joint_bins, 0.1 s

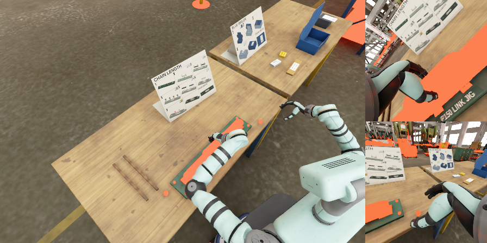R joints 16 61 25 130 91 -101 109, 468 -354 1050, 37 53 -76, 82 -57 0, 67, tips 12 -1 104, 18 79 105, 3 79 105. L joints 78 27 -53 99 87 -137 135, 540 20 951, 0 1 -100, -97 -25 0, 42, tips 11 -12 104, 18 -67 105, 4 -67 105. Torso joints 211. Base. Camera 169 466 1916, 50 -31 -81, -53 -85 0

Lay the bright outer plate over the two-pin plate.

128 128 128 128 128 128 128 214 128 128 128 128 128 128 128 128 128 127 128 128 128 126 129 127 87 128 128 128 128 128 128 128 128 128 128 128 128 128
